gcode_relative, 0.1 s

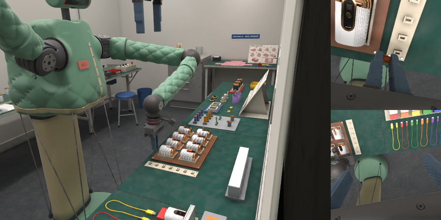R 675 -402 615, 0 0 -100, 0 -100 0, 110. L 552 -118 83, 0 0 -100, -8 -100 0, 11. Camera 958 -1064 624, -33 89 -33, 94 33 -3

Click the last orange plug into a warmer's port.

T1 G91 G1 X0.1 Y0.3 Z0.1
T2 G91 G1 X9.8 Y15.0 Z1.2 A0.0 B0.0 C0.0 S0.0
